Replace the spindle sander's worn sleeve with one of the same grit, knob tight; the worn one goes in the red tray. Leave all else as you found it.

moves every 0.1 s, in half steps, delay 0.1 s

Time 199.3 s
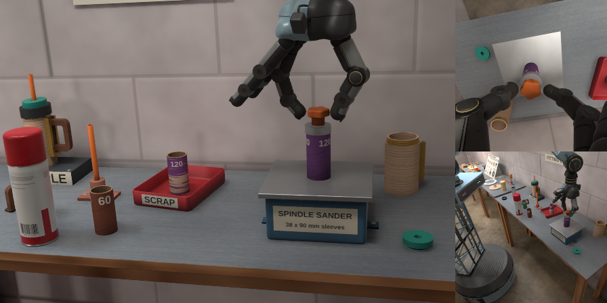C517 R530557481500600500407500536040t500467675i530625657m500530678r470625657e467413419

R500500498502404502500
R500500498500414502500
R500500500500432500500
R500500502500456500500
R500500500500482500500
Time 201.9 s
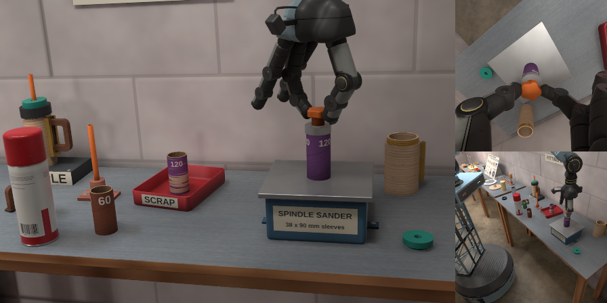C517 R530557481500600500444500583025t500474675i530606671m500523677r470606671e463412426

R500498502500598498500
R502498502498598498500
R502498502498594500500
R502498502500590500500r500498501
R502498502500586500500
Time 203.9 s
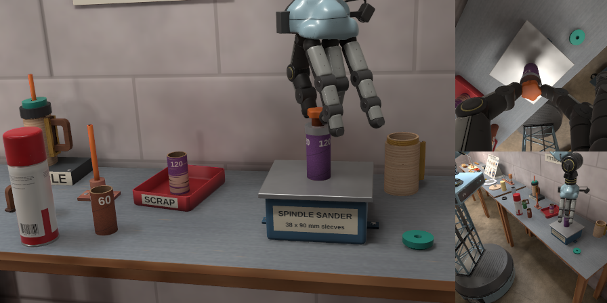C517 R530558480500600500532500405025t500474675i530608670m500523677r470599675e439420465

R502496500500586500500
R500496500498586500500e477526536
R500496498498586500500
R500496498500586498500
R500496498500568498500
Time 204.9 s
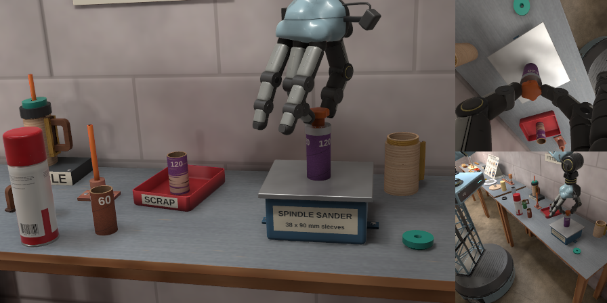C517 R530558480500600500428500431025t500474675i530608670m500523677r470599675e432429476

R500496498500496500500t500499500m500500501r500501500
R500496500500494500500m500501500r500501500
R500498500500484500500
R500500498500470500500t500500499m500500499
R500500498500452500500t500497500m500501499e507488487
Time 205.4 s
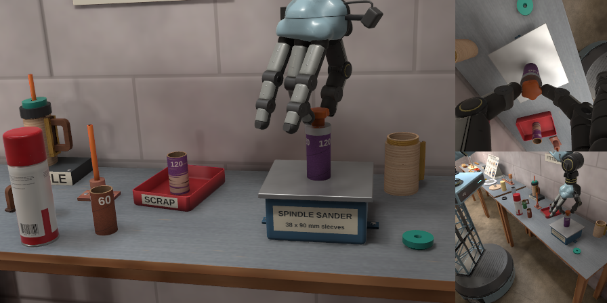C517 R531557480500600500434500425030t500472675i530608670m500526678r470599675e433428475

R500500500500436500500t500496500m500503499
R500500500500422500500t500496500
R500498498502414500500i500501499r500501499
R500498498502410500500t500499500i500508494m500502500r500513492
R500498500500408502500i500512491m500502501r500516490e519480472
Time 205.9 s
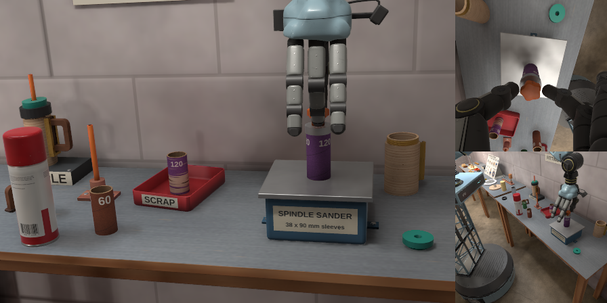C517 R531557480500600500491500400037t500468675i530608670m500529677r470599675e436423469

R500500500500408502500t500500501i500511492r500516489
R500500500500410500500t500499501i500509492r500514489
R500500498500420500500i500506495r500511492
R500498500500436500500
R500500502500462500500r500504497
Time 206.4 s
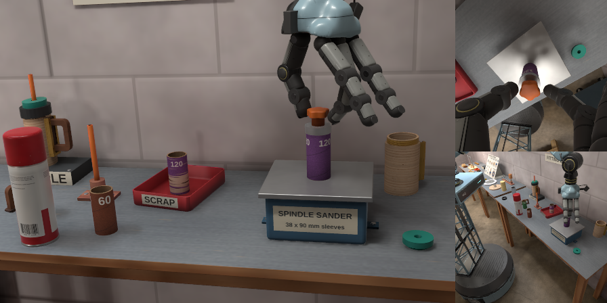C517 R531557480500600500569500427040t500467676i530620661m500531678r470621660e442418460

R500500500500486500500i500503497
Ri500502498
Ri500502498
Ri500504496
hold
hold
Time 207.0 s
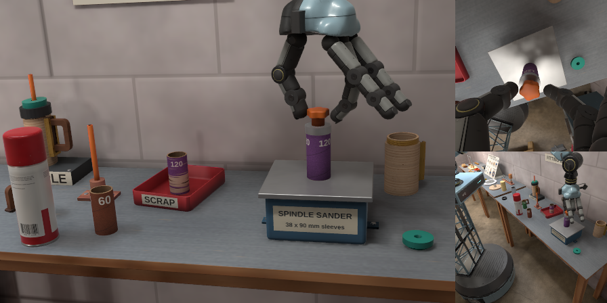C517 R531557480500600500580500440041t500467676i530622659m500531678r470625657e443417458

R500502500
hold
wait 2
R500498500500502500500t500503500i500503498m500498500
R500500500500504500500t500506500m500495500
R500500500500506500500
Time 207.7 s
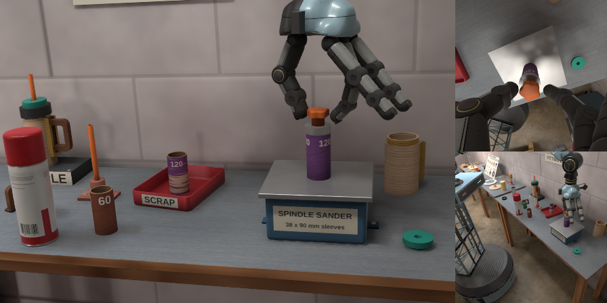C517 R531557480500600500580500440038t500468676i530623658m500530678r470625657e443417459

R500500500500508500500t500506500m500495500
R500498500500516500500t500500499m500495500
R500500500500528500500t500499499m500495500
R500500500500542500500t500508497i500499501m500491497r500499501
R500500500500548500500t500521493i500494505m500475489r500496503
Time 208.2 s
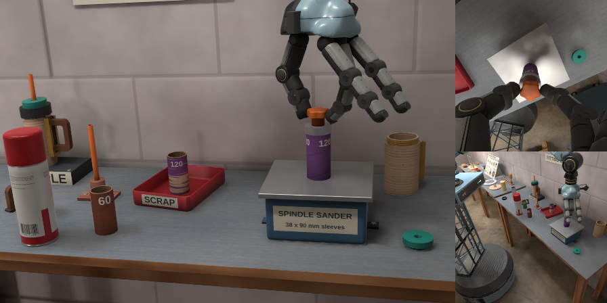C517 R531557480500600500568500426031t500470676i530625657m500525678r470625657e442418460

R498500500500544500500t500531488i500493506m500460479r500493506
R498498500500536500500t500532487i500492506m500457477r500492506e486508517
R500498498500540500500i500492506m500456477r500492506
R498498498500550500500i500492506m500456476r500492506
R498498498500556500500i500492505r500492505
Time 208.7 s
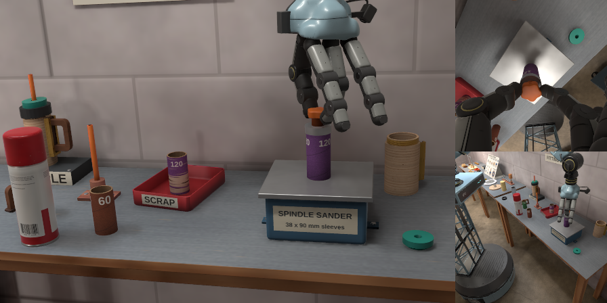C517 R531558481500600500533500405026t500475675i530614665m500523677r470615665e439420465

R498498498500556500500i500492505r500492505
R498498498500556500500i500492505r500492505
R498498498500554500500i500492505r500492505
R498498498500542500500i500492505r500492505
R498498500500528500500i500493504r500493503
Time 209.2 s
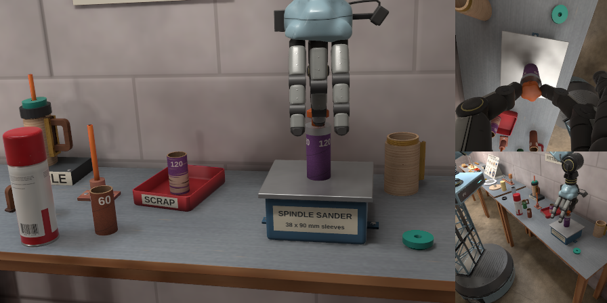C517 R531558480500600500483500401025t500475675i530602673m500523677r470603673e436424469

R498498500500520500500
R500500500500496500500
R500500500500488500500t500529487r500497501
hold
hold
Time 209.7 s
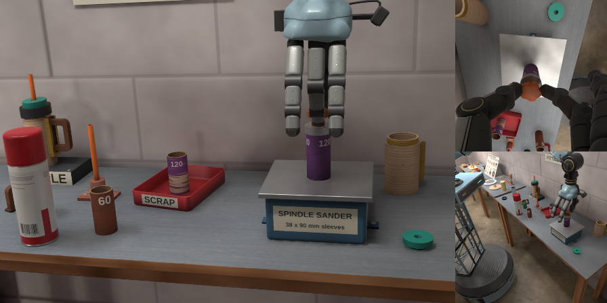C517 R531558480500600500480500402026t500475675i530597676m500524677r470595676e436424470

hold
Rt500520493m500469487
Rt500505499m500492498
Rt500499500m500500501r500501500
Rm500501500
Rt500500499
Rt500500499m500500499r500499500
Rt500497499m500502499r500499500
Rt500492500i500511494m500507500r500512494
Rt500487501i500517490m500512500r500517491
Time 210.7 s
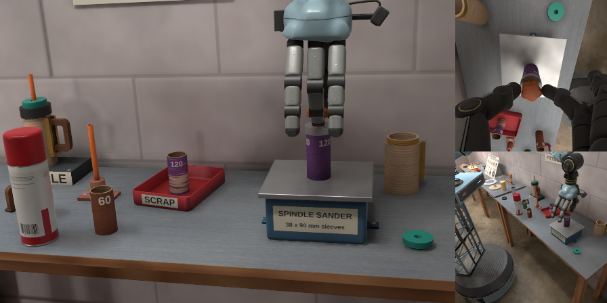C517 R531558480500600500479500402032t500472675i530597676m500527678r470595676e436424470

Rt500490501i500520487r500517490
Ri500516488m500506500r500516489
Ri500511491r500514490
R500496498i500507494r500510492
R500486498
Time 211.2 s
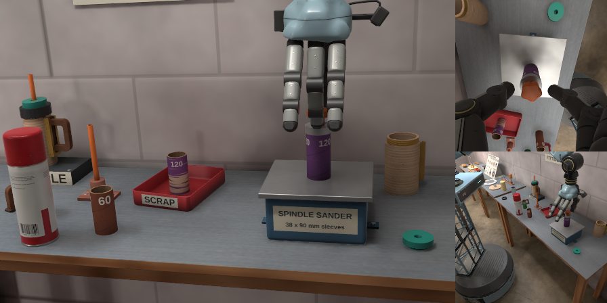C517 R531558480500600500479500402054t500460676i530621660m500538678r470621660e436424470

R500472500i500502498r500502498
R500450500
R500434500i500501499r500501499
R498428500
R500434500
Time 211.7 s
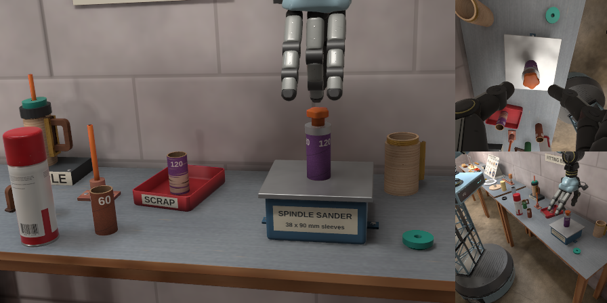C517 R531545480500600500479500402054t500460676i530624657m500538678r470624657e433419468

R500452500
R500472500
hold
hold
hold
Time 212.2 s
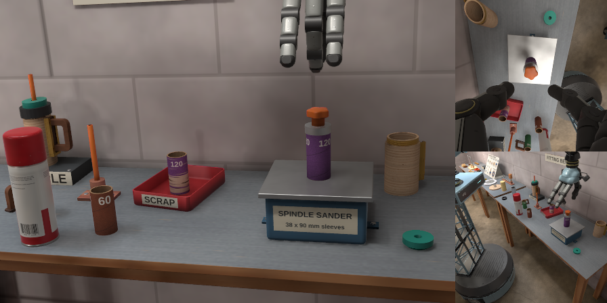C517 R531536480500600500479500402054t500460676i530624657m500538678r470624657e430413466

hold
hold
hold
hold
hold
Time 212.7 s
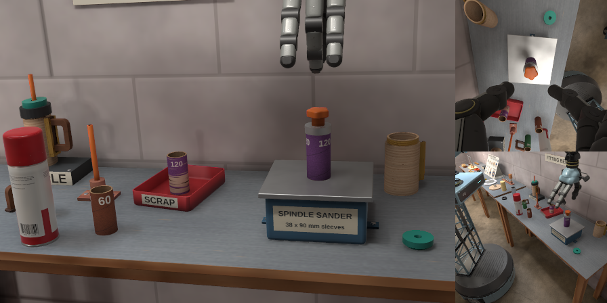C517 R531537480500600500479500402054t500460676i530624657m500538678r470624657e430413466

hold
hold
hold
hold
hold
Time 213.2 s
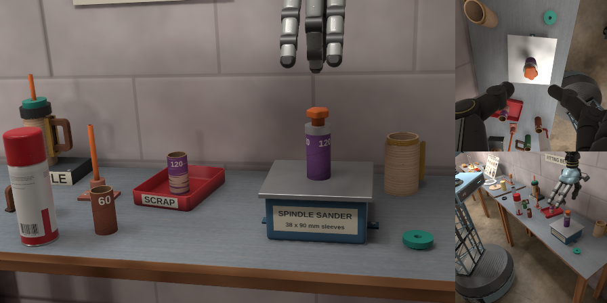C517 R531537480500600500479500402054t500460676i530624657m500538678r470624657e430413466

done
